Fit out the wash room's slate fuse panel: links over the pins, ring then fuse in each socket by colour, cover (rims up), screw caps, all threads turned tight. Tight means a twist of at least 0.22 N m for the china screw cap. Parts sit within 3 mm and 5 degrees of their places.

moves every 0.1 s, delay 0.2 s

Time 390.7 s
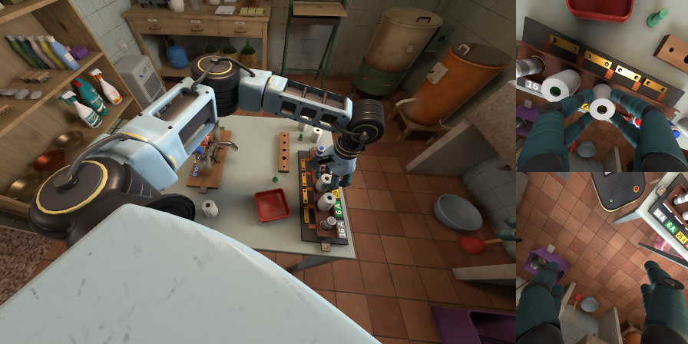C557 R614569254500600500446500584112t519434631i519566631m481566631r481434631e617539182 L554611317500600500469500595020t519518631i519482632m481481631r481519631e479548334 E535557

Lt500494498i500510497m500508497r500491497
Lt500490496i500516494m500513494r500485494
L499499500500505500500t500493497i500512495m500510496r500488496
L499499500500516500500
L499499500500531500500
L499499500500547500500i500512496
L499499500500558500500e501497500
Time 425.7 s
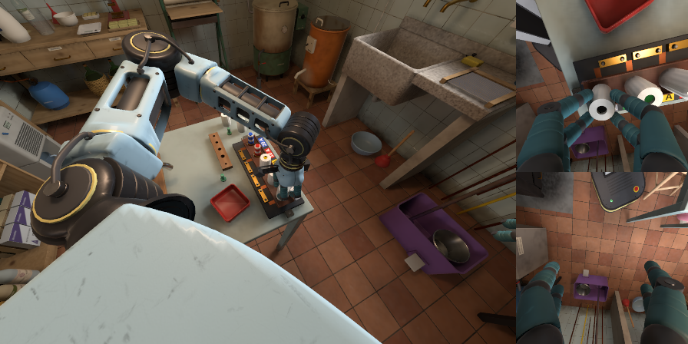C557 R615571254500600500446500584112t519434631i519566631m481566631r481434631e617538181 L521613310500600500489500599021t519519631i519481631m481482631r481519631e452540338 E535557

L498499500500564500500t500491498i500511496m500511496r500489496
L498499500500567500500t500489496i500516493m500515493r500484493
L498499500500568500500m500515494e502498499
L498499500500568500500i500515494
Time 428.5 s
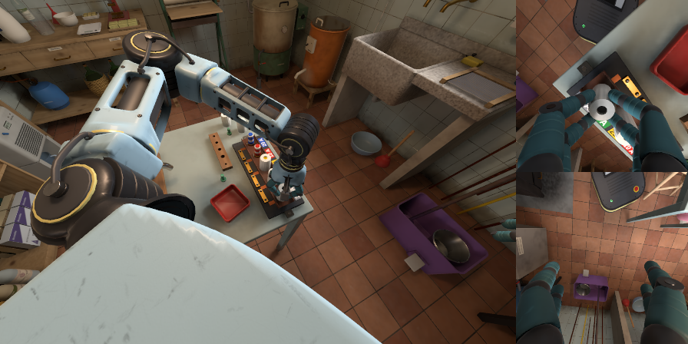C557 R615571254500600500446500584112t519434631i519566631m481566631r481434631e617539181 L520613309500600500403500525016t519516630i519483630m481484630r481516631e452540338 E535557

Lt500494498
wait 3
L499498499500495500500t500497499i500505498m500505498r500495498
L499498499500487500500t499500500i500499500m500499500r500499500
L499498499500469500500t500502500i500498500m500498500r500502500e500498500
L499498500500451500500t500504500i500496500m500496500r500504500
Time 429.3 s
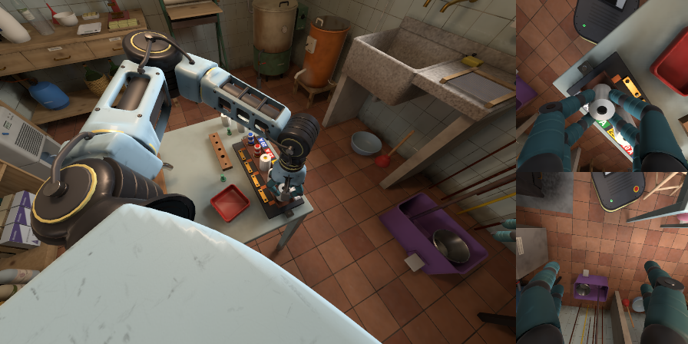C557 R615571254500600500446500584112t519434631i519566631m481566631r481434631e617539181 L520613309500600500402500519018t519517630i519483631m481483631r481517631e452540338 E535557

L499499500500438500500t500504500i500496500m500496500r500505500
L499499500500433500500e502498499
L499500500500431500500m500498500r500503500
L499500500500431500500t500501500i500498500m500498500
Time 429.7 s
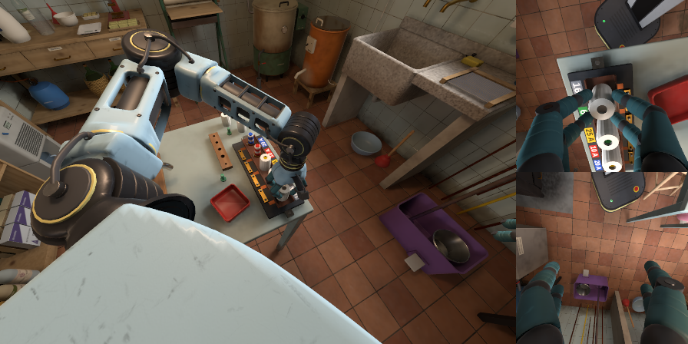C557 R615571254500600500446500584112t519434631i519566631m481566631r481434631e617538181 L520613310500600500411500454026t519521631i519479631m481479631r481521631e452539338 E535557

L499500499500431500500t500501500
L498500499500432500500t500501500r500501500
L499499499501432500500t500501500m500499500e499499501
L499499500501432500500
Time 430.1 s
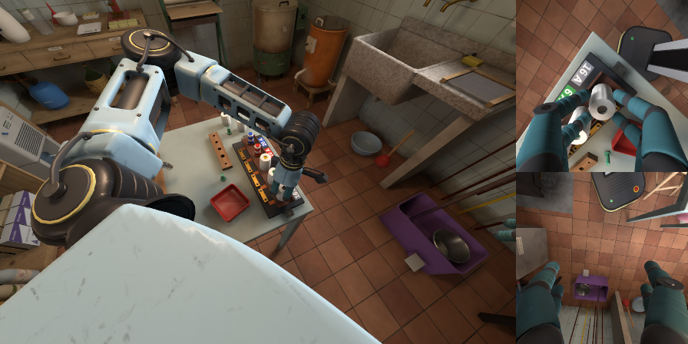C557 R615570254500600500446500584112t519434631i519566631m481566631r481434631e617538181 L520612309500600499485499401029t519523631i519477631m481477631r481523631e452539338 E535557

L499500500501431500500
L499500500500431500500e500499500
L499500499500431500500
L499499499500432500500
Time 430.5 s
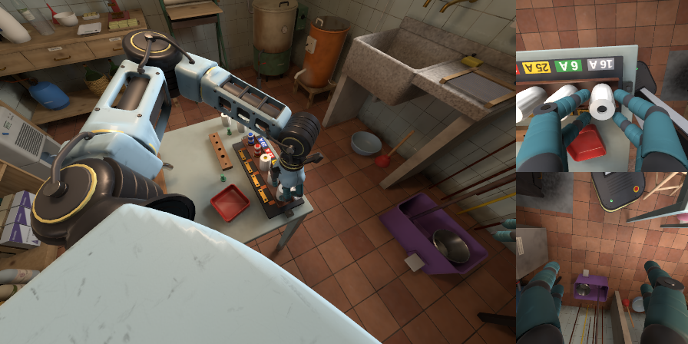C557 R615571254500600500446500584112t519434631i519566631m481566631r481434631e617539181 L521613310500600500555500416030t519523631i519477631m481477631r481523631e452540338 E535557

L499499499501432500500
L499499500501432500500e500498500
L499500500501431500500
L499500499500431500500
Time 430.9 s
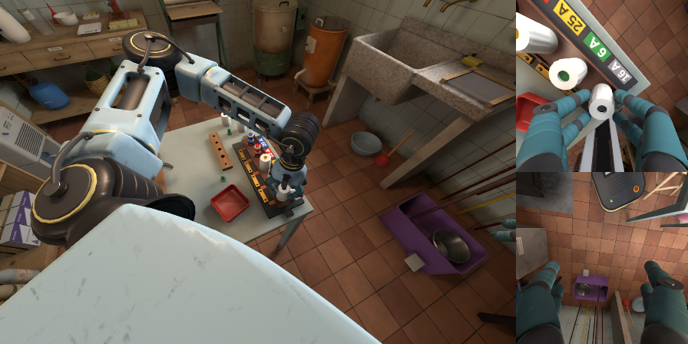C557 R615571254500600500446500584112t519434631i519566631m481566631r481434631e617538181 L521613310500600500599500484030t519523631i519477631m481477631r481523631e452540338 E535557

L499500499500431500500
L499500500500432500500
L499500500500432500500e501499500
L499500500500432500500
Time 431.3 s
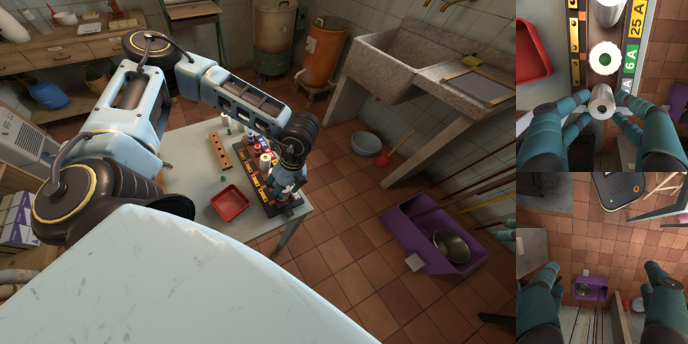C557 R615571254500600500446500584112t519434631i519566631m481566631r481434631e617538181 L521612310500600500578500563030t519523631i519477631m481477631r481523631e452540338 E535557

L499499499500431500500
L499499499501435500500
L498499499500454500500
L498500500500477500500
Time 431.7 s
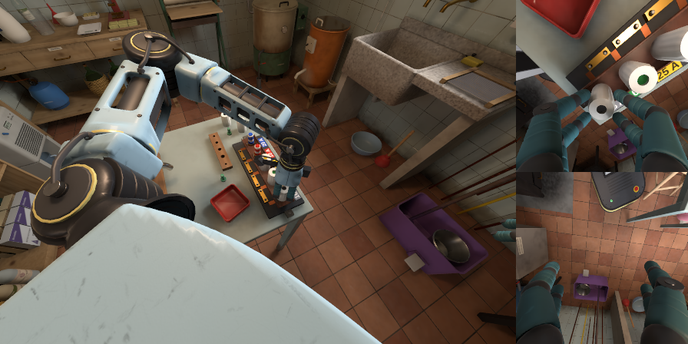C557 R615571254500600500446500584112t519434631i519566631m481566631r481434631e617539181 L521613310500600500498500600030t519523631i519477631m481477631r481523631e452540338 E535557

hold
hold
L499500499
Lt500495500i500505500m500505500r500495500
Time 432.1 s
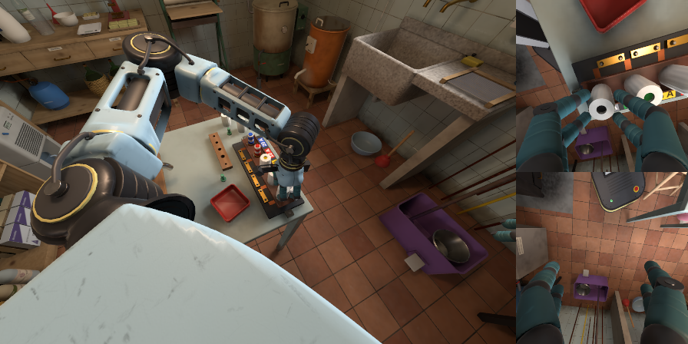C557 R615571254500600500446500584112t519434631i519566631m481566631r481434631e617538181 L520613310500600500486500599030t519523631i519477631m481477631r481523631e451540338 E535557

Lt500491500i500509500
Lt500496500i500504500r500495500
Lt500499500i500504500m500505500r500495500
Lt500501500i500499500m500505500r500499500
Lt500496499i500505499m500504499r500495499
Lt500492498i500510497m500509497r500490497
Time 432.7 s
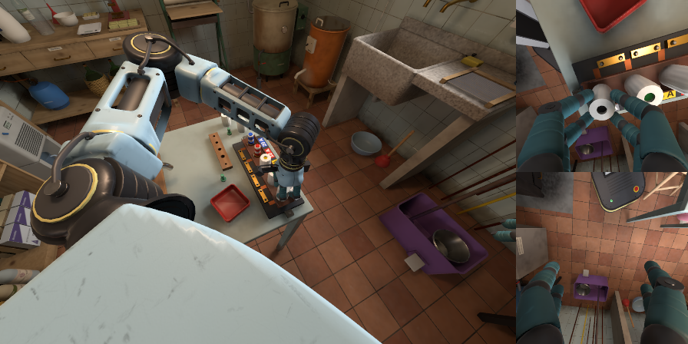C557 R615571254500600500446500584112t519434631i519566631m481566631r481434631e617539181 L520613310500600500486500599019t519518631i519482631m481482631r481519631e452540338 E535557

Lt500491497i500512496m500510496r500488496
L499499500500502500500m500510496
L499499500500511500500e503497499
L499499500500524500500t500494498
L499499499500541500500
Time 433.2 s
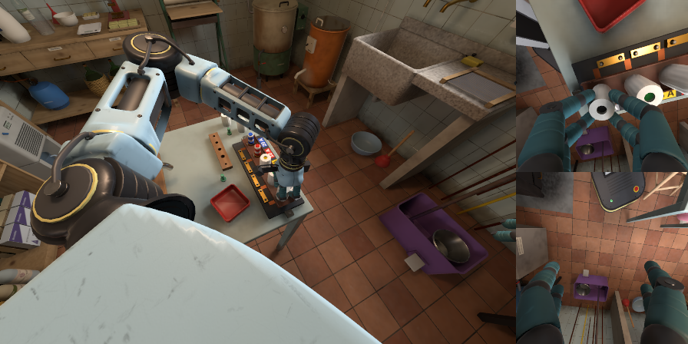C557 R615571254500600500446500584112t519434631i519566631m481566631r481434631e617538181 L520613310500600500490500600016t519516630i519483631m481483631r481517631e452540338 E535557

L499499500500554500500
L499499500500562500500
L499499500500565500500t499493497i500513495m500512495r500488495e501498500
L499499500500566500500t499492497i500515494m500514494r500487494
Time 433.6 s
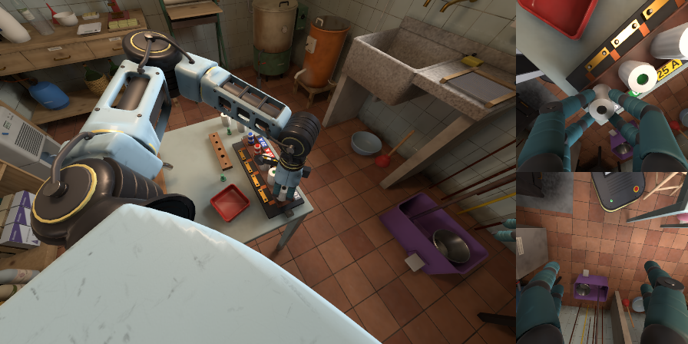C557 R615571254500600500446500584112t519434631i519566631m481566631r481434631e617538181 L520613310500600500547500589016t519516630i519483631m481483631r481517631e452540338 E535557

L499499500500566499500t499491497r500486494
L499499499500566499500
L499499499500566500500r500487495e501499500
L499499499500566500500
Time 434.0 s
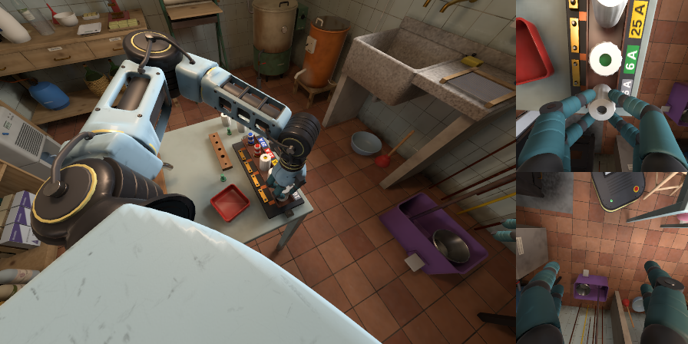C557 R615571254500600500446500584112t519434631i519566631m481566631r481434631e617538181 L521613310500600500598500518015t519515630i519484630m481483630r481516630e452540338 E535557

L499499500500566500500
L499499500499566500500e499498500
L499499500499566500500
L499499499500566500500
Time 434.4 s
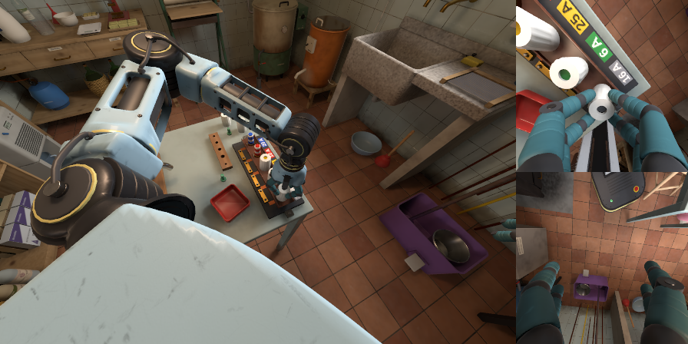C557 R615571254500600500446500584112t519434631i519566631m481566631r481434631e617538181 L521613310500600500587500450015t519516630i519484630m481483630r481516630e452540338 E535557

L499499499500566499500
L499499500500566500500e500498500
L499499500499566500500
L499499500500566500500
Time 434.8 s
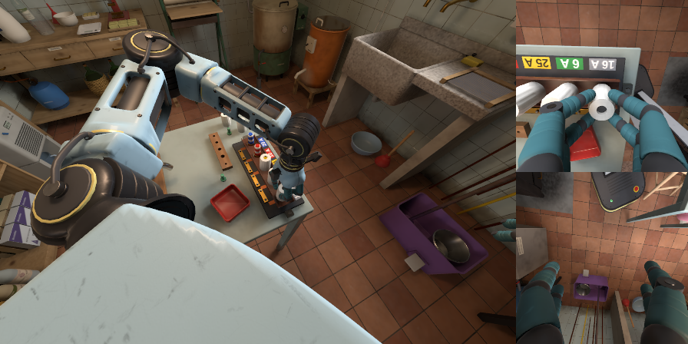C557 R615571254500600500446500584112t519434631i519566631m481566631r481434631e617538181 L521613309500600500524500403015t519516630i519484630m481483630r481516630e452540338 E535557

L499499500500566500500
L499499500500566500500e501498500
L499499500500563500500
L499499500500544500500
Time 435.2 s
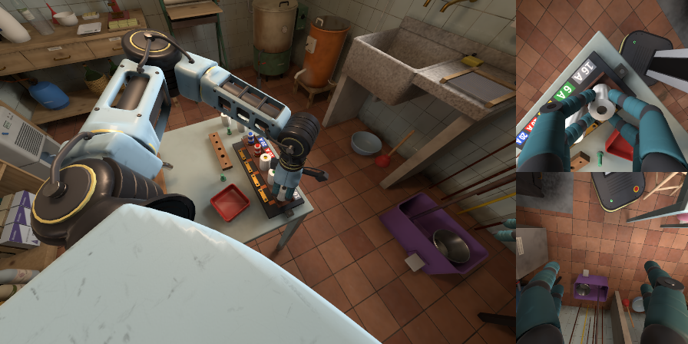C557 R615571254500600500446500584112t519434631i519566631m481566631r481434631e617538182 L521613309500600500439500421015t519516630i519484630m481483630r481516630e452539338 E535557

L499499500500523500500
hold
Lt499495499i500509497m500509497r500492497
hold
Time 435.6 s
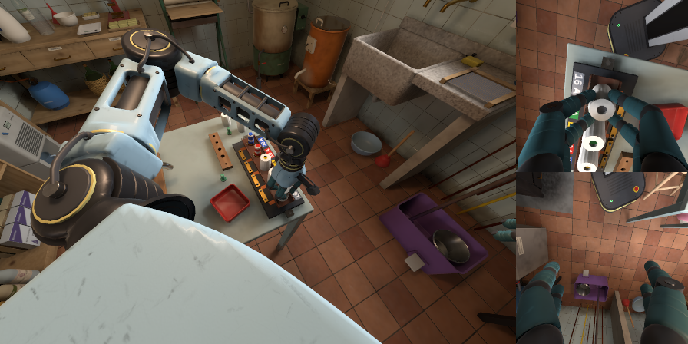C557 R615571254500600500446500584112t519434631i519566631m481566631r481434631e617538182 L521613310500600500418500442015t519516630i519484630m481483630r481516630e452539338 E535557

L499499499500503500500t499494498
L499499499500519500500
L499499499500534500500
L499499500500531500500
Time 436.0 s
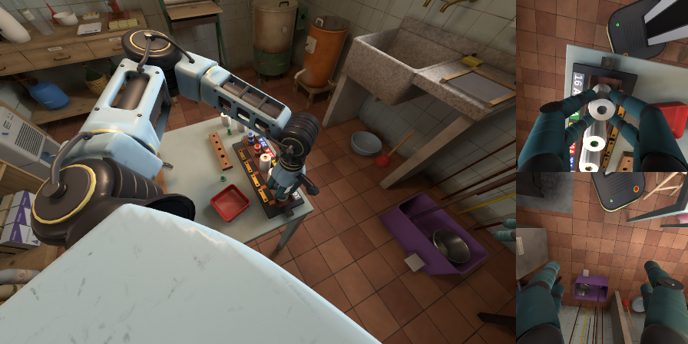C557 R615571254500600500446500584112t519434631i519566631m481566631r481434631e617538181 L521613309500600500412500453016t519516631i519484630m481483630r481517630e452539338 E535557

L499499500500518500500i500510496r500490496
Lt500494498r500491497
hold
hold
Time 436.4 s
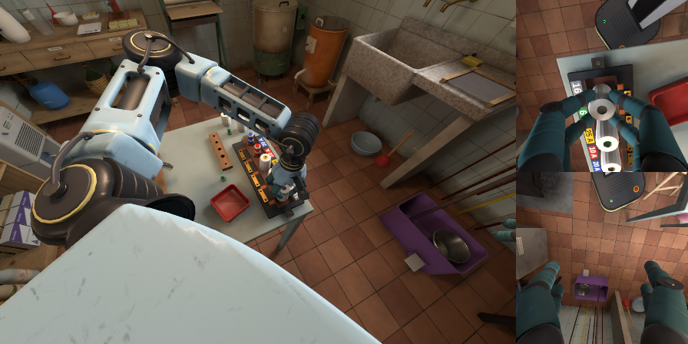C557 R615571254500600500446500584112t519434631i519566631m481566631r481434631e617538181 L521613310500600500404500473016t519516631i519484630m481483630r481517630e452540338 E535557

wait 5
L499499500500519500500
L499499500500536500500e501497500
L499499500500533500500
hold
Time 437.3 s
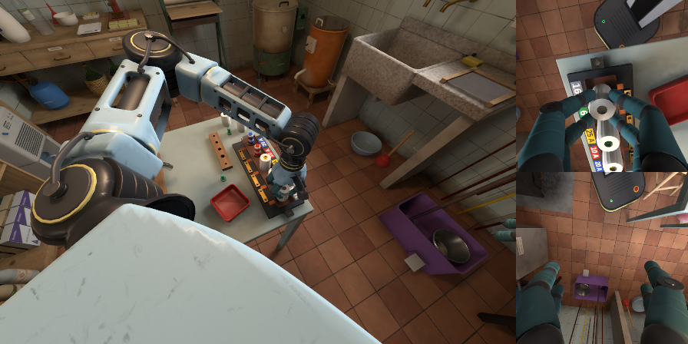C557 R615571254500600500446500584112t519434631i519566631m481566631r481434631e617538181 L521613310500600499401500485016t519516631i519484630m481483630r481517631e452540338 E535557

L499499500500506500500i501511496m501509497r501490496
Lt499493497i501512495m501510496r501488495
Lt499492497i501514495m501511496r501486495
L499499500500502499500t499491497i501515494m501512495r501486495
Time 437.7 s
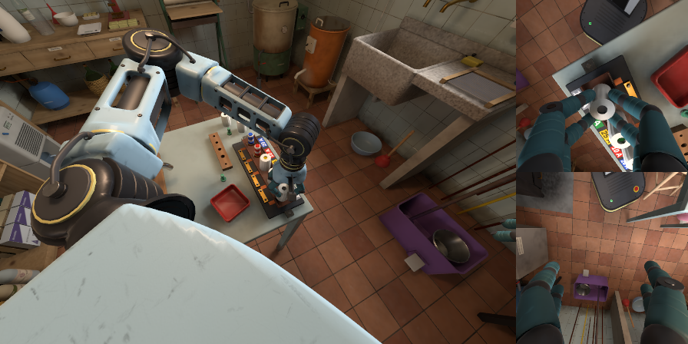C557 R615571254500600500446500584112t519434631i519566631m481566631r481434631e617538181 L521613310499600499400499508015t519515630i519484630m481484630r481516630e452539338 E535557

L499499500500510499500i501515494m501512495r501486495
L499499500500517500500i501515494m501512495r501486495
L499499500501516500500i501515494m501512495r501486495
hold
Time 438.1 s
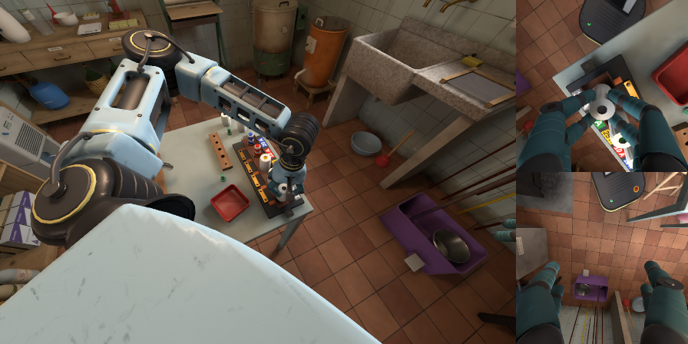C557 R615571254500600500446500584112t519434631i519566631m481566631r481434631e617539181 L521613310500600499401500517015t520515630i519484630m481485630r481516630e452539338 E535557

hold
hold
hold
L499499500500496500500t499496499i501508498m501506498r501493498
L499499500500489500500t499500500i500501500m500501500r500501500
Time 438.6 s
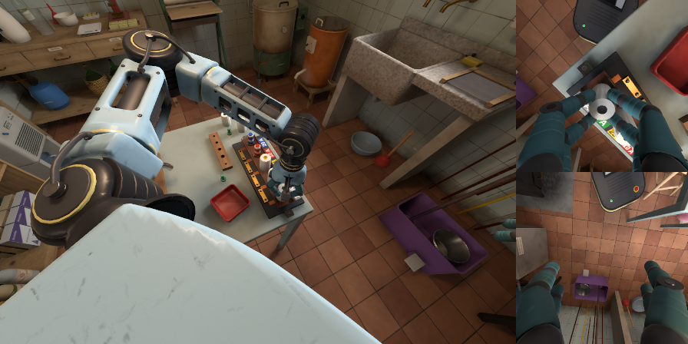C557 R615571254500600500446500584112t519434631i519566631m481566631r481434631e617539181 L521613310500600500403500524014t520514630i519484630m481485630r481516630e452539338 E535557

L499499500500472500500t500502500i500498500m500498500r500502500
L499500500500456500500t500504500i500496500m500496500r500504500
L499500500500445500500t500505500i500493500m500495500r500506500e500499500
L499500500500441500500t499506500i500493500m500495500r500507500
